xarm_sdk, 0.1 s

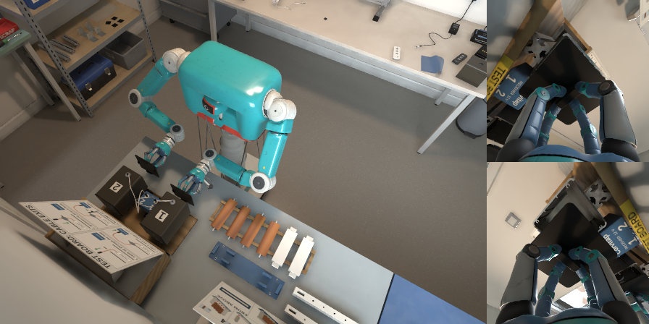R 446 -165 136, 100 2 1, -2 100 -2, 33, tips 0 -22 122, 11 0 123, 0 25 122, -10 0 123. L 467 56 117, 100 3 -1, -3 100 1, 33, tips 0 24 121, 12 0 123, 0 -22 121, -9 0 123. Base. Camera 832 582 1337, -45 -27 -85, -54 84 2
right.set_servo_cartesian([446.1, -165.0, 136.5, -72.5, 89.0, -71.2])
right.set_gripper_position(223)
right.move_thumb(0.0, -21.6, 122.0)
right.move_index(10.7, 0.0, 122.7)
right.move_middle(0.0, 24.9, 121.8)
right.move_ring(-10.2, 0.0, 122.8)
left.set_servo_cartesian([467.1, 55.9, 117.3, 143.3, 89.0, 145.3])
left.set_gripper_position(224)
left.move_thumb(0.0, 24.2, 121.3)
left.move_index(11.9, 0.0, 122.8)
left.move_middle(0.0, -22.4, 121.5)
left.move_ring(-9.0, 0.0, 122.7)
base.move(0.0, 0.0, 0.0)

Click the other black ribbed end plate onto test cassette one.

right.set_servo_cartesian([445.9, -165.0, 136.6, -71.0, 89.0, -69.7])
right.set_gripper_position(125)
right.move_thumb(0.0, 4.4, 106.0)
right.move_index(-19.4, 1.0, 100.0)
right.move_middle(-1.0, -12.0, 95.0)
right.move_ring(21.8, 1.0, 96.8)
left.set_servo_cartesian([483.7, 61.2, 112.4, 156.0, 89.1, 157.9])
left.set_gripper_position(126)
left.move_thumb(0.0, -0.7, 106.5)
left.move_index(-19.2, 1.0, 100.0)
left.move_middle(2.0, 11.6, 97.5)
left.move_ring(25.0, 0.0, 93.2)
base.move(0.1, 0.0, 0.0)
